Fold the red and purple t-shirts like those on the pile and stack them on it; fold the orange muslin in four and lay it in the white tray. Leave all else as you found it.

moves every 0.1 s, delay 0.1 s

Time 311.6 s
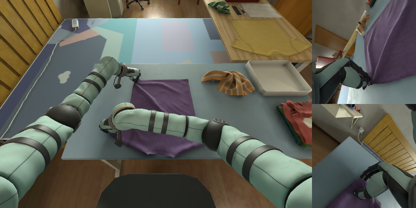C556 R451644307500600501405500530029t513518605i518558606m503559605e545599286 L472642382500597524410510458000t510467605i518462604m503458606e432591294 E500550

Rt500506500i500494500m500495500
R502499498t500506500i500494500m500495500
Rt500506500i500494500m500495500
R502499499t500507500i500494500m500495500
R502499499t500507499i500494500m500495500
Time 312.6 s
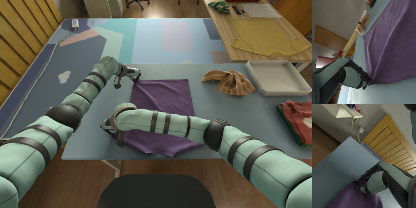C556 R452644307500600501405500530003t513529605i519544606m503546606e547600286 L472642382500597524410510458000t510467605i518462604m503458606e432591294 E500550

Rt500502499i499497499m500492499
R501499499t501512496i498492497m501495497
Rt502524492i497486494m501493496
Rt504534485i497480489m501490493
Rt504535483i496478488
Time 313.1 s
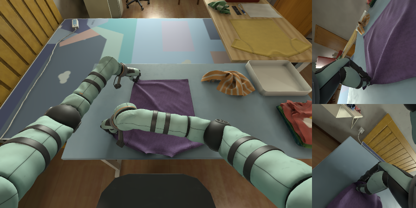C556 R452644307500600501405500530001t513529605i519541605m503543606e547600286 L472642382500597524410510458000t510467605i518462604m503458606e432591294 E500550

hold
hold
Ri496479488
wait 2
R502494499500499500500 L501496499
R503489499500498500500 L501494499
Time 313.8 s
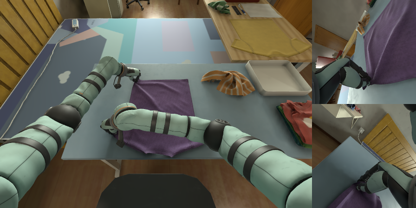C556 R453643307500600500404500529000t513530605i519541605m507544607e547599287 L472642382500597524410510458000t510467605i518462604m503458606e432591294 E500550

R505483499500498501500 L502492498
R507478499500497501500 L504490498
R510475499500497500500 L506489498
R513474499500496500500 L506488498
R514475499500496500500 L507488499
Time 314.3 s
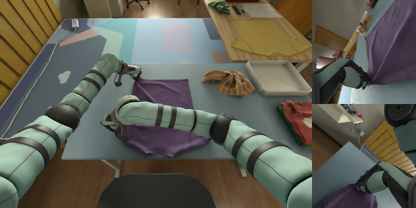C556 R457632307499600501403499524000t513530605i519541605m507544606e552596291 L474638381500597524410510458000t510467605i518462604m503458606e431590294 E500550

R516476499499496500500 L508489499
R519478499499496499500 L510490498500500499500
R521479499500495499500 L510490498
R524480499500495500500 L511490498
R526483499500495500500 L512491498
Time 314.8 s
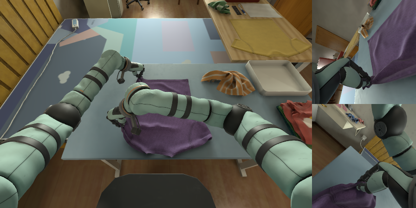C556 R467621307500600501401500516000t513530605i519541605m507544606e562590295 L479633381500597524410511458000t510467605i518462604m503458606e433590294 E500550

R527488498499495500500 L513493499
R528492498499496500500 L513495499
R529495499500496500500 L513497498501500500500
R529497499500495499500 L513498498
R529498499499495499500 L512498498
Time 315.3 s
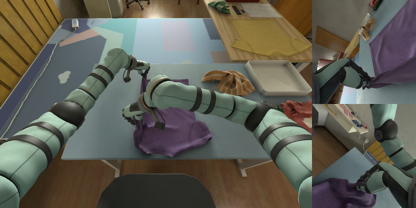C556 R482617306500600501400500507000t513530605i519541605m507544606e576587295 L485632381500597525410511458000t510467605i518462604m503458606e436589295 E500550

R529498499499495500500 L513498498501500500500
R529499499500495500500 L513498498
R528500499500496499500 L512498498501500500500
R527503499500496499500e522501489 L511500499
R526508499500496500500 L511502499501500500500
